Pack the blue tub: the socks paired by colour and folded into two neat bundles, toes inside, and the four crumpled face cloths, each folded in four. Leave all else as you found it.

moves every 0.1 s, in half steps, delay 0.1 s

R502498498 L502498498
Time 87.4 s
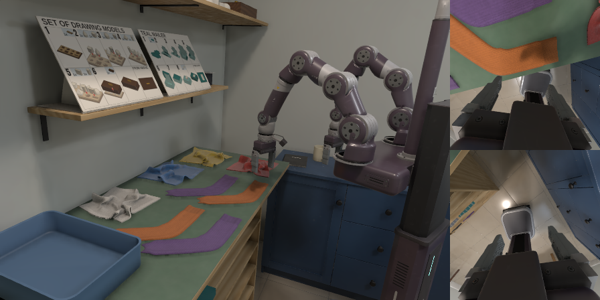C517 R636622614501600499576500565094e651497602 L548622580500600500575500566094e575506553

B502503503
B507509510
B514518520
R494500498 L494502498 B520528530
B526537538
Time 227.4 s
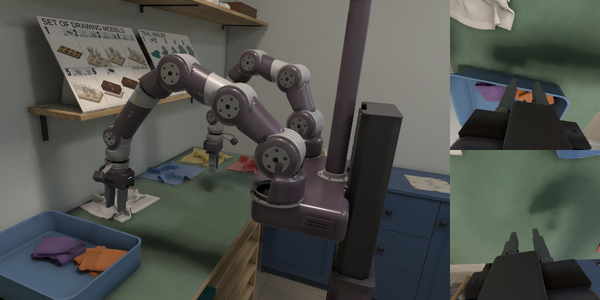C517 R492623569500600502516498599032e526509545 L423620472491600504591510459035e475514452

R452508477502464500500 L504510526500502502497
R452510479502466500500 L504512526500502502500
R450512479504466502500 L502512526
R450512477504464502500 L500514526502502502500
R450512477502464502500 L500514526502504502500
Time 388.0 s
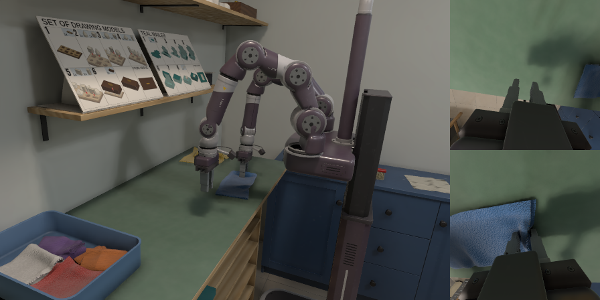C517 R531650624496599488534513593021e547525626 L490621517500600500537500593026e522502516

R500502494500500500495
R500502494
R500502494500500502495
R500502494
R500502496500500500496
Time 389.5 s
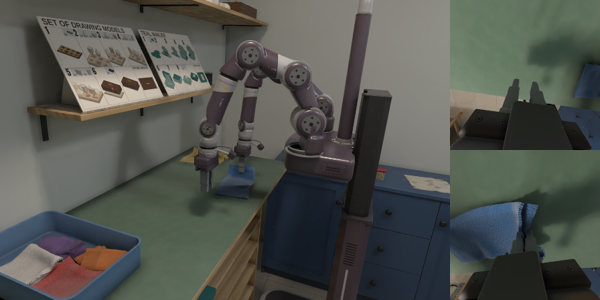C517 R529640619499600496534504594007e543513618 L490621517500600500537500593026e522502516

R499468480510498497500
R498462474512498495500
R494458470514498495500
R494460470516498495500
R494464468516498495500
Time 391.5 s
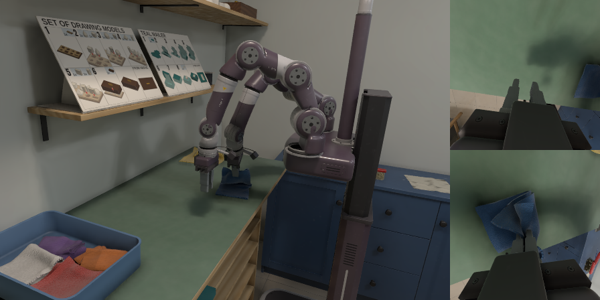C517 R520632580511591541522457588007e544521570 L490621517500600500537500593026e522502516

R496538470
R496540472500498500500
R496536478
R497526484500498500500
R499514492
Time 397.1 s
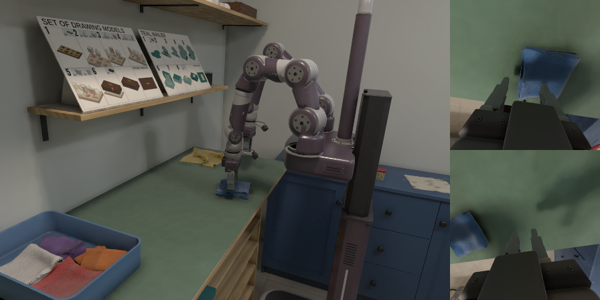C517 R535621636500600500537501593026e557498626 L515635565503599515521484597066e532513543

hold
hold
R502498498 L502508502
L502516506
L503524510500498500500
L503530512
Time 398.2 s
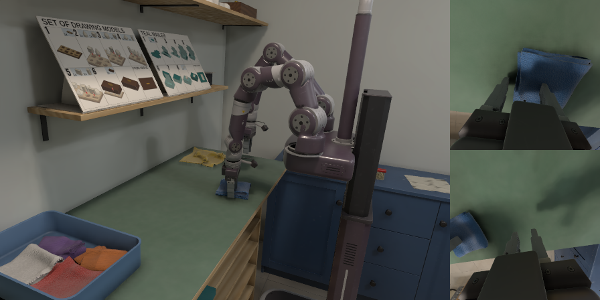C517 R535621636500600500537500593026e557498626 L515647568503599515519485597066e530524547

L500512500
L502506500
hold
hold
L502502500500500500495
L502502502
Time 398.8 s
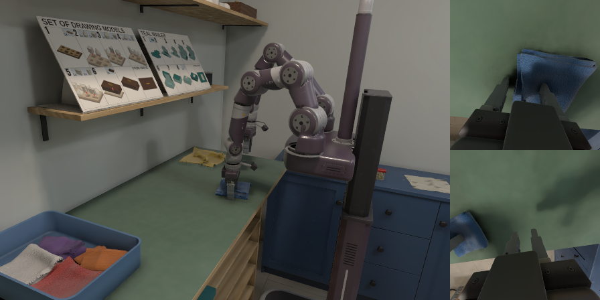C517 R535621636500600500537500593026e557498626 L515649568503599516519484597065e531526547

L502500504502500500500
L502500506504500500500
L502502506504500500500
L503502508504500500500
L502502506504500500495
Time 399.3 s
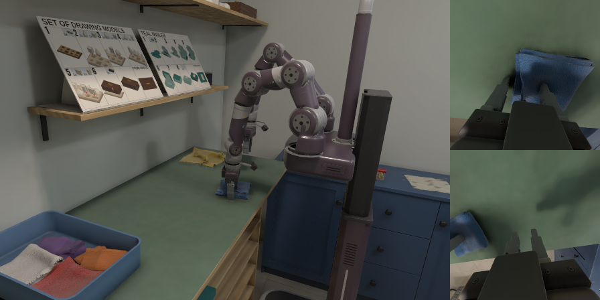C517 R535621636500600500537500593026e557498626 L516649569503598518519481596061e532526545

L503502508504500500500
L502502506504498498495
L503502508504498498500
L502502506504500500495
L503502508506500500500
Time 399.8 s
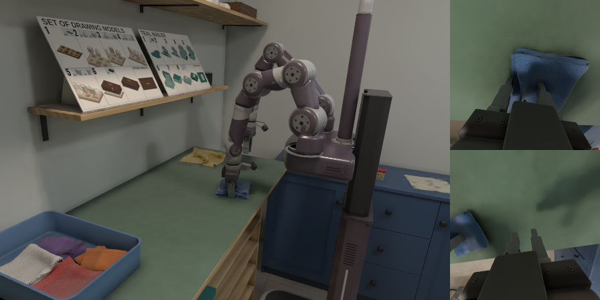C517 R535621636500600500537500593026e557498626 L516649571504598522519478596047e533527544

L502500506506500500495
L504502506504500500500
L502502506504500500495
L503502508504500498500
L502500506504500500495
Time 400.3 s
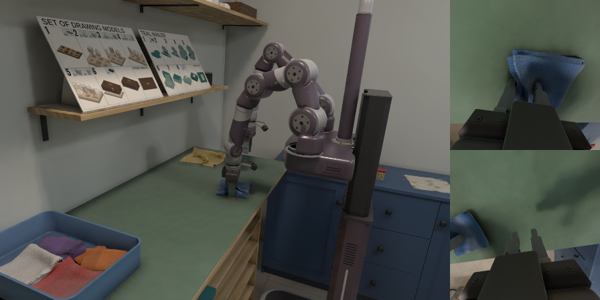C517 R535621636500600500537500593026e557498626 L516649573505596526519474595037e534529543

L502500506504500500500
L502500504504500500495
L502502504
L502502502500500500495
hold
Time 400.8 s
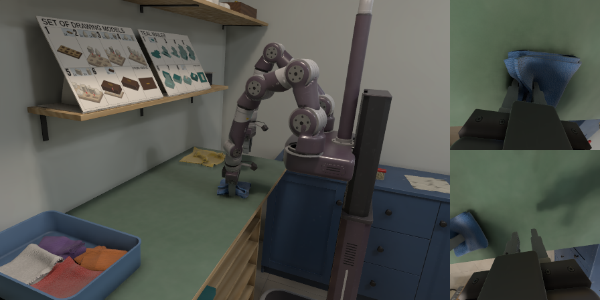C517 R535621636500600500537501593026e557498626 L516649574505596529519471594024e535529542

L502502498500500500495
hold
L502502498500500500495
hold
L502502496498500500495
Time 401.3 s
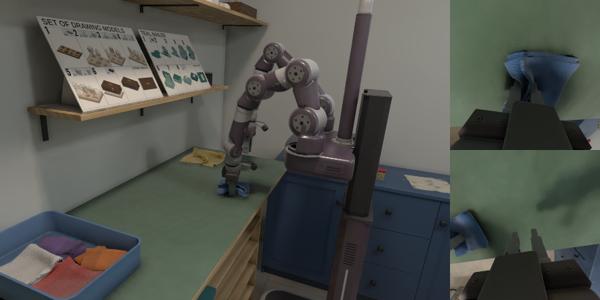C517 R535621636500600500537501593026e557498626 L516648574506595529519470594019e535529542

hold
hold
hold
L502502498500500500492
L504494500498500500500
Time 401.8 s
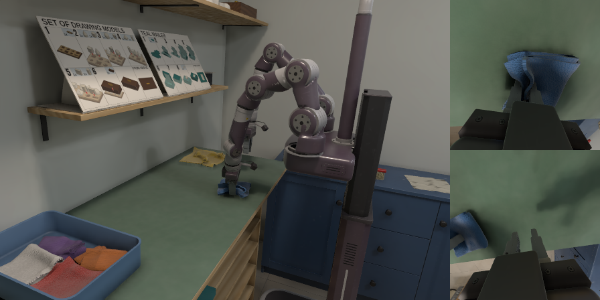C517 R535621636500600500537501593026e557498626 L516648574506596529519470594016e535529542

L504482502
L504468506496500500500
L505458510496500500494
R502498498 L505452510496500502500
L503450508496500502500
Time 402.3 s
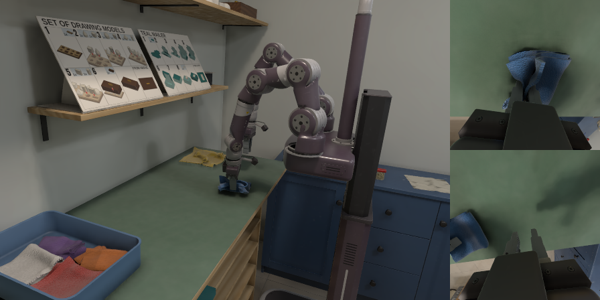C517 R535621636500600500537500593026e557498626 L517641576505596526519473594014e536520544

L500448506494504500500
L501446508492506501500
L498446506490508501500
L498450504490510501500
L496454502492516503500
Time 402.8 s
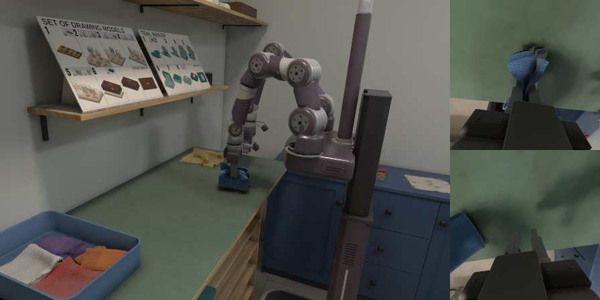C517 R535621636500600500537500593026e557498626 L517626578505598520524480595014e537506548

L492458499494524502500
L490464495496530500500
L485468489498532500500
L481468485498534500500
L479468485498534502492
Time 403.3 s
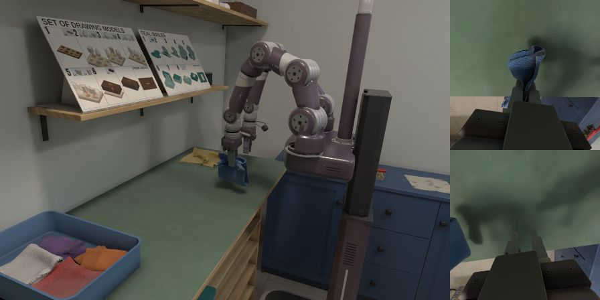C517 R535621636500600500537501593026e557498626 L513616577508599514547484587014e537500545

L479472483498534502500
L479474481498534500495
L478476479498534500500
L477476482498534502500
L476476480498534502500
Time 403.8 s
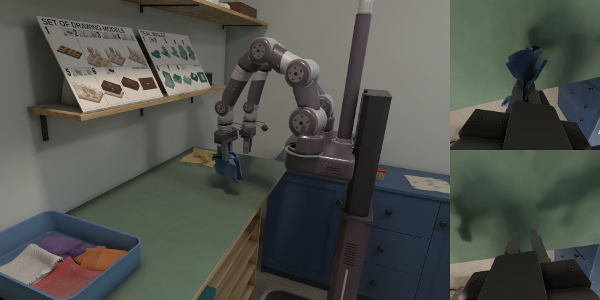C517 R535621636500600500537501593026e557498626 L507609572510599510572486568013e536497541

L476478478500534500500
L474478478500534500500
L472480478500534502500
L472480476500532502500
L472482476498534502500
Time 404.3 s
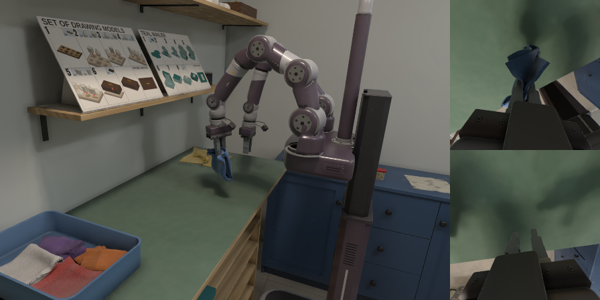C517 R535621636500600500537501593026e557498626 L499603567512599506590487542013e534496538

L472484476498534502500
L474486476498534500500
L472486476500534500500
L472490478500534502500
L474492478500534502500
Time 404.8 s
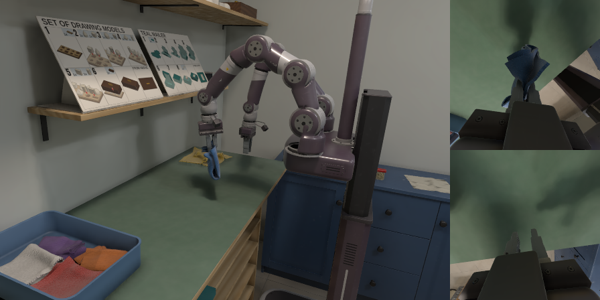C517 R535621636500600500537501593026e557498626 L491599560512599502599487511013e531497536

L476492478500534502500
L476492480500532502500
L477494482500532502500
L475496482500534502500
L477496482500534502500
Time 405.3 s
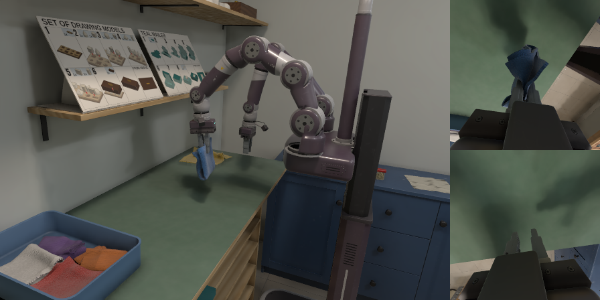C517 R535621636500600500537500593026e557498626 L484598555511599498597489480013e527498534

L483496483500528502500
L487496489500518502500
L496498494500510500500
hold
hold
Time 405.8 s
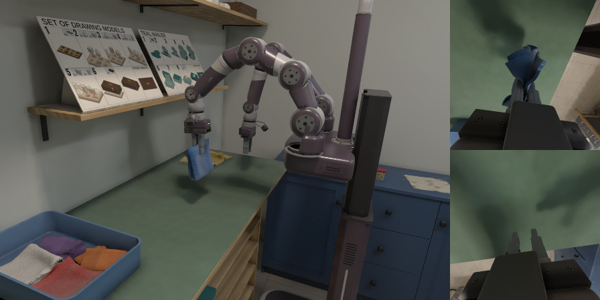C517 R535621636500600500537500593026e557498626 L480597552510599496592489463012e526499534

L502498500
hold
hold
hold
hold
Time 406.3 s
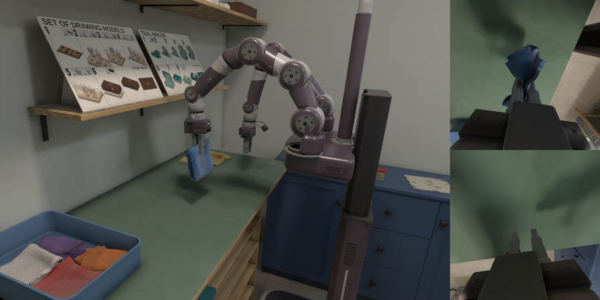C517 R535621636500600500537500593026e557498626 L480597552510599496592489463012e526499534

hold
B500502500
B500507500
L502498498500502500500 B500513500
B499521500
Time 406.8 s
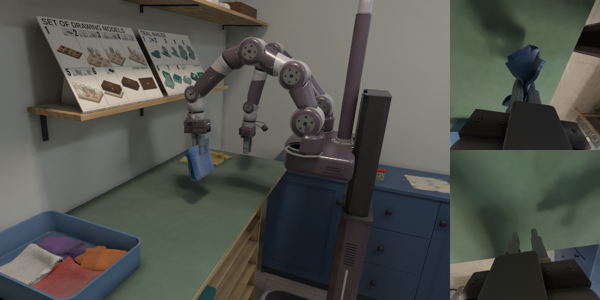C517 R534621635500600499537501593026e556498624 L479597551510599496592489463012e525499531

B499528500
B499535500
B499541500
B499546500
B499551501
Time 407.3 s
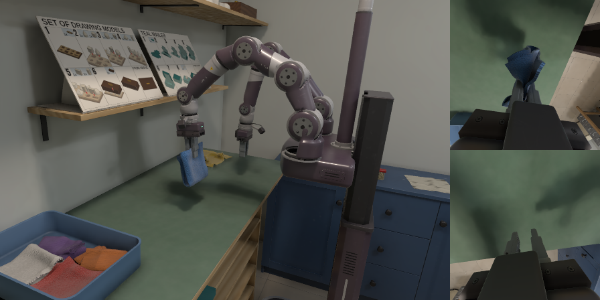C517 R528621617500600499537501593026e548498605 L473597533510599496592489463012e518499512

B499556501
B499561500
B499564500
B499567500
B499569501
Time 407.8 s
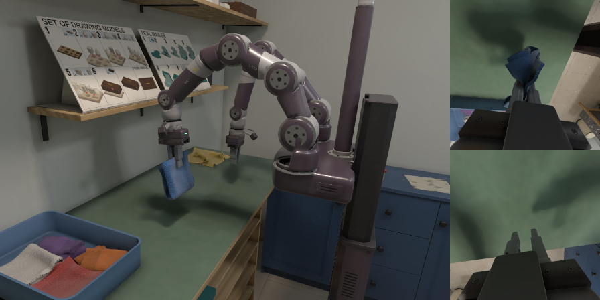C517 R516621586500600500537501593026e536498573 L461597502510599496592489463012e505499481

B498571501
B498571500
B499571500
B499570500
B498569500
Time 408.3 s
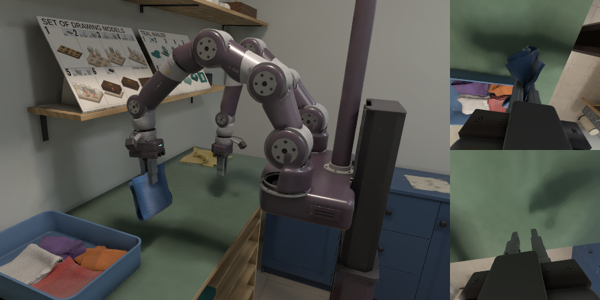C517 R502621550500600500537500593026e522498536 L447597465510599496592489463012e491499444

B498566501
B499563501
B499560500
L502498502 B499556500
R502500502 B499551500
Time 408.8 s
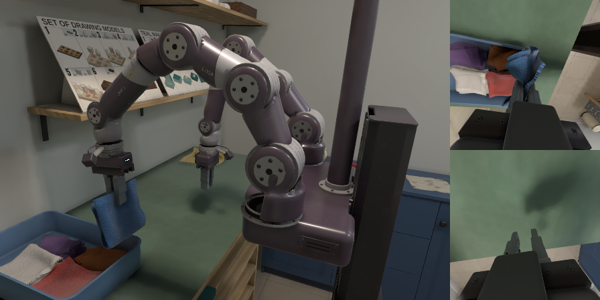C517 R489621516500600500537500593026e510498504 L434597432510599496592489463012e479499412

B499546500
B499540500
B499533501
B499526501
B500520500
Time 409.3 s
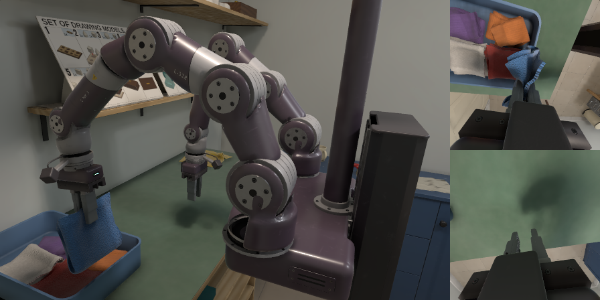C517 R481621495500600500537500593026e502498485 L426598410510599496592489463012e472499392

B500513500
B500506500
hold
hold
hold
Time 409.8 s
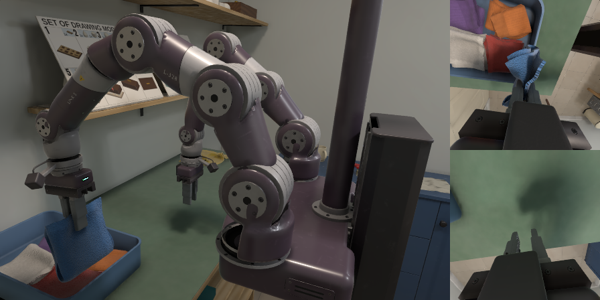C517 R479621491500600500537500593026e501498482 L424597406510599496592489463012e471499389

hold
hold
L494506500
L486514507500502500500
L479524512
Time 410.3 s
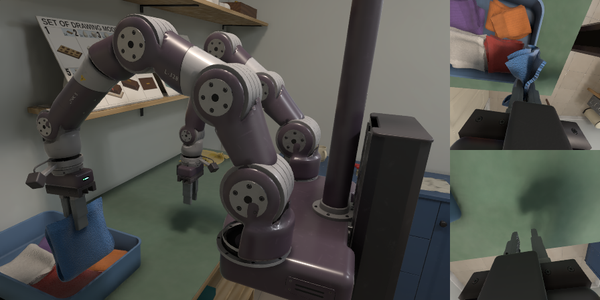C517 R479621491500600500537500593026e501498482 L423599407510599496592489463012e469500390

L477534512500504500500
L484542507500504498500
L492548505500502498500
L496554502500500498500
L500554500498500496500
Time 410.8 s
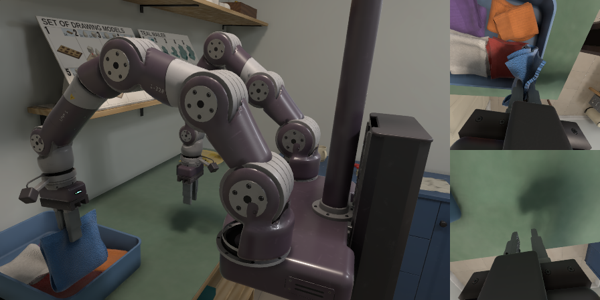C517 R479621491500600500537500593026e501498482 L418610409512599495591487462012e461511393

L498550500498502496500
L492544505
L482538507500500498500
L477534510
L475532510
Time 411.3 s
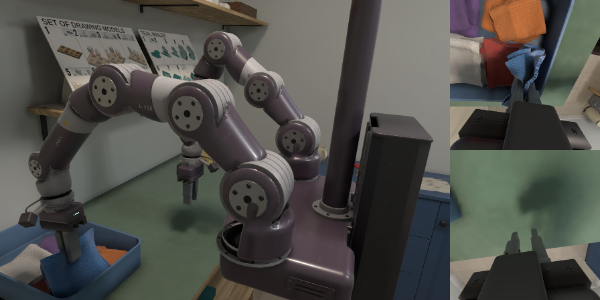C517 R479621491500600500537500593026e501498482 L415623411515599494591483462012e455522395

L475532510
L475530510500502502500
L477532510500502504500
L477532510502500504500
L481532509502500504500
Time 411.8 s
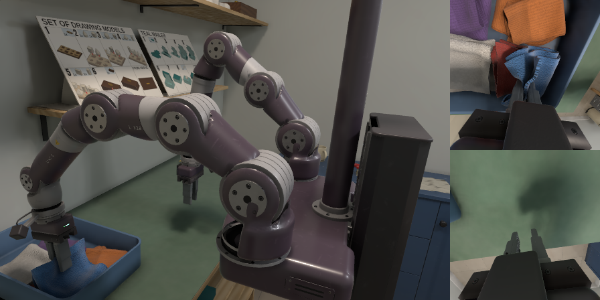C517 R479621491500600500537500593026e501498482 L408633414514599494591485462012e450534397

L484530507502500506500
L488528505
L494520502
L500514500
hold
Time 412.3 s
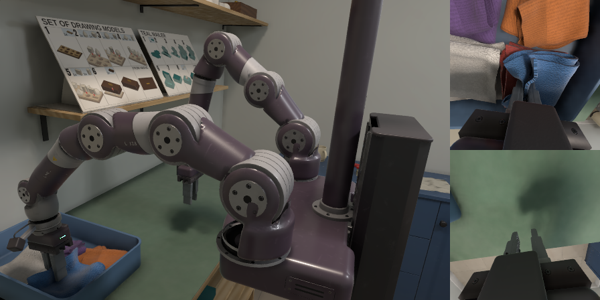C517 R479621491500600500537500593026e501498482 L404640415512599495592487462012e448541398

L502502500
hold
hold
L500498500500500502530
L500496500
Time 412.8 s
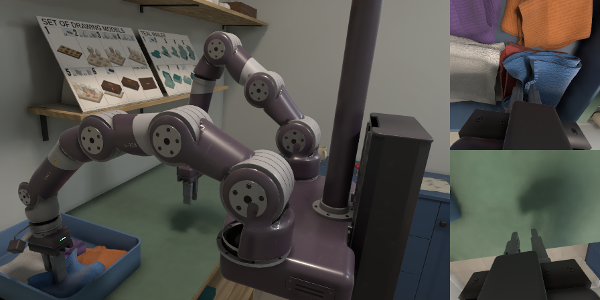C517 R479621491500600500537500593026e501498482 L404641415511599495592488462026e449541398

L500494500502500502500
L496492500502500504500
L492492503502500506500
L486492507503500508497
L477494510505500512509
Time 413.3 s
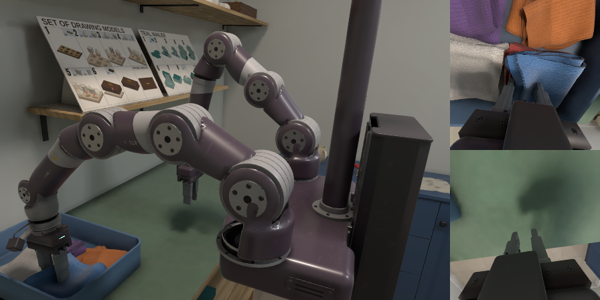C517 R479621491500600500537500593026e501498482 L402639416507600497592492462040e449540398

L467496512507500514500
L461496515507500516500
L463494517507500516500
L473490512505500514500
L486480507505500514500
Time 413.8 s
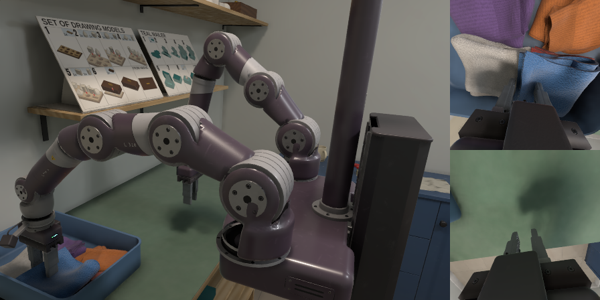C517 R479621491500600500537500593026e501498482 L392638420494600502592506462042e449541398

Re498502498 L498458504505500512500e508450497
L508440503505500510500
L520440505
L532448506
L545454511
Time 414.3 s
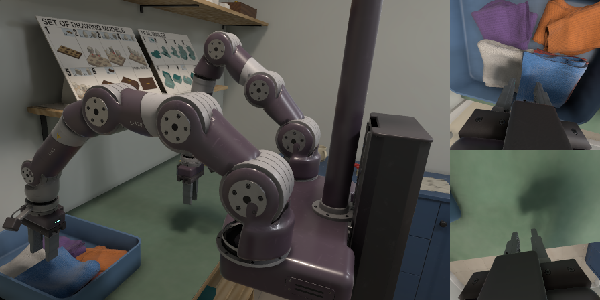C517 R479621491500600500537500593026e501498482 L395625422487599506591514462042e453525397

L555460514498500496500
L555468512
L545478509
L527488506
hold
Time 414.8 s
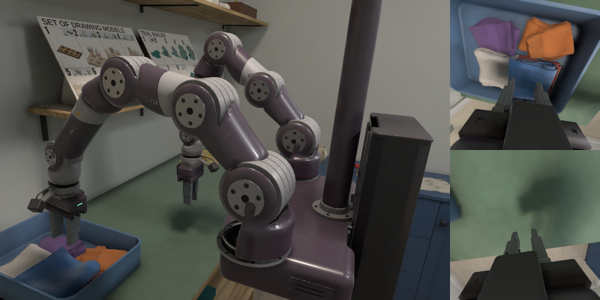C517 R479621491500600500537501593026e501498482 L407618425488599505592513462042e460515399

hold
hold
hold
hold
B500499500
B500495500
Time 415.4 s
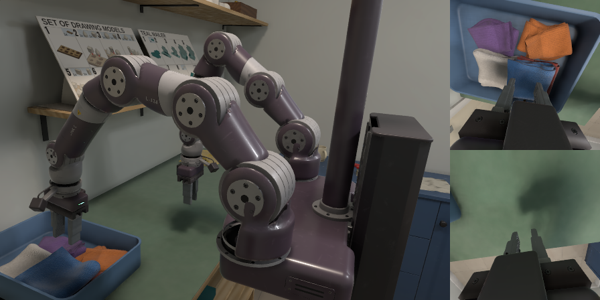C517 R479621491500600500537500593026e501498482 L407618425489599505592512462042e460515399

B500489500
B500483500
B500477500
B500471499
B500467499
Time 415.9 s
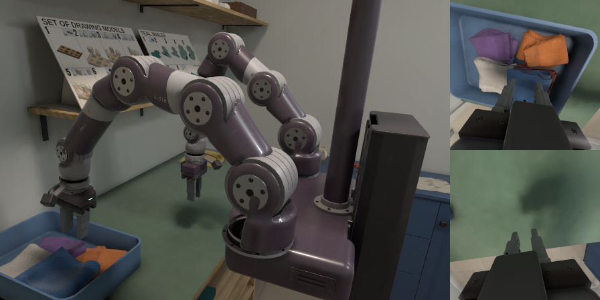C517 R483621501500600500537500593026e505498492 L411618435489599505592512462042e464515409

B500462500
B500457500
B500452499
B500448499
B500444500
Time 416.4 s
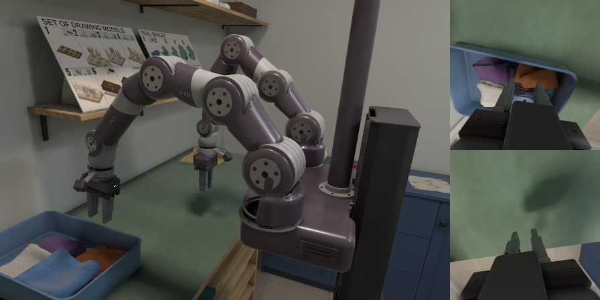C517 R492621524500600500537500593026e514498514 L420618458489599505592512462042e473515432

B500440499
B500437499
B500435499
B500433499
B500430499
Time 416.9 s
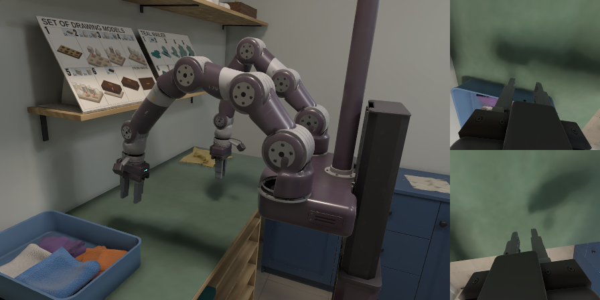C517 R506621557500600500537500593026e528498547 L433618491489599505591512461042e487515465

B500429500
B500428499
B499427499
B499427499
B500427499
